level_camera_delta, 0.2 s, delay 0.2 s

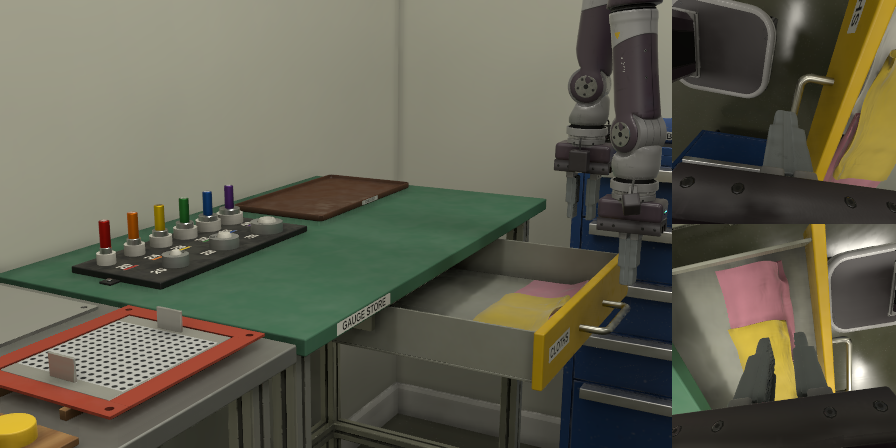R 434 361 1580, -1 100 0, 86 1 -51, 22. L 451 414 1359, 0 100 -1, -86 0 51, 0. Base. Camera 1262, 0 23 97, 100 1 0

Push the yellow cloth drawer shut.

R513489532500500500500 L516548501500500500501 B500500500
